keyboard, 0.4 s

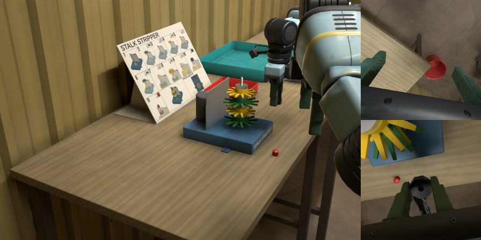R 278 487 1170, 0 100 0, 49 0 87, 32. L 245 342 740, 0 100 0, -11 0 -99, 110. Base. Camera 629, -1 42 91, 100 2 0

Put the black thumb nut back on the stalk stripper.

R> a55 r71 w15 q20 x32
